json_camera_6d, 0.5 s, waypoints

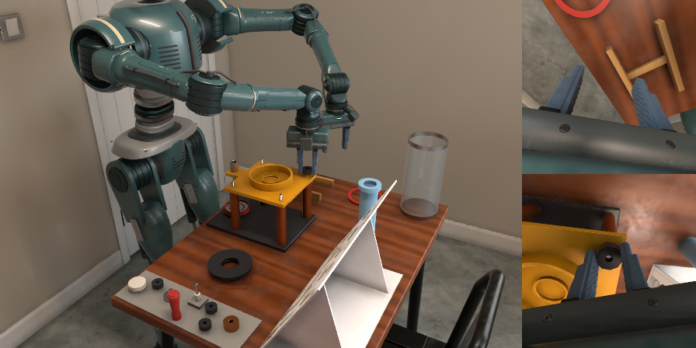R 132 -15 1372, 4 88 47, 98 6 -19, 27. L 236 -87 1547, 4 88 48, -96 17 -23, 58. Base. Camera 818, -4 -88 -47
{"right": {"position": [0.132, -0.015, 1.372], "rotation": [0.201, -0.470, 0.859, 0.979, 0.065, -0.194], "gripper": 0.027}, "left": {"position": [0.236, -0.087, 1.547], "rotation": [0.285, 0.449, -0.847, -0.958, 0.171, -0.232], "gripper": 0.058}, "base": [0.000, 0.000, 0.000]}

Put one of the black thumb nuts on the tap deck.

{"right": {"position": [0.132, -0.013, 1.372], "rotation": [0.986, -0.108, 0.129, 0.164, 0.464, -0.871], "gripper": 0.016}, "left": {"position": [0.236, -0.087, 1.547], "rotation": [0.286, 0.449, -0.847, -0.958, 0.171, -0.232], "gripper": 0.058}, "base": [0.000, 0.000, 0.000]}
